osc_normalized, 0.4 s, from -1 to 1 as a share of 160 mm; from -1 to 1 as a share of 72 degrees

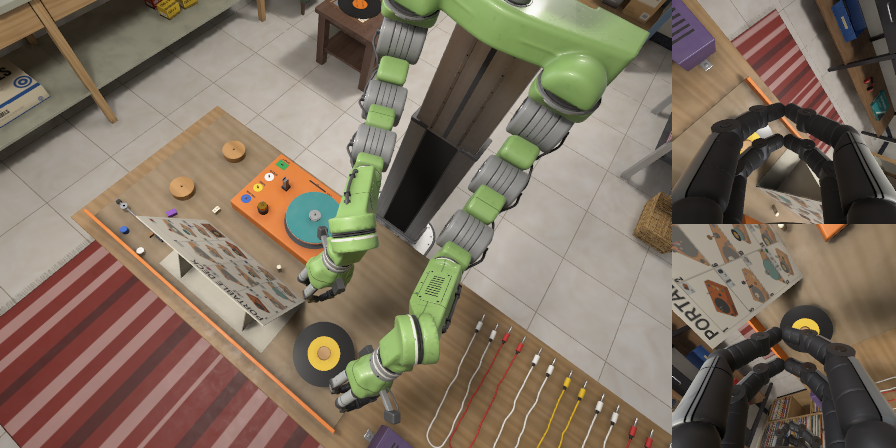R 681 31 316, 23 -7 -97, -79 57 -23, 0, tips 19 -8 146, 18 5 146, -18 7 146, -18 -6 146. L 814 215 293, 51 -8 -85, 66 -60 45, 0, tips 18 7 146, 18 -6 146, -18 -7 146, -18 6 146. Base. Camera 868 137 1114, -39 -20 -90, -62 78 10

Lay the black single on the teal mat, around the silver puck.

[-0.001, 0.003, -0.232, 0.000, 0.000, 0.000, 1.00, 0.000, 0.000, 0.000, 0.000, 0.000, 0.000, 0.000, 0.000, 0.000, 0.000, 0.000, 0.000, -0.002, 0.004, -0.228, 0.000, 0.000, 0.000, 0.99, 0.000, 0.000, 0.000, 0.000, 0.000, 0.000, 0.000, 0.000, 0.000, 0.000, 0.000, 0.000, 0.000, 0.000, 0.000]
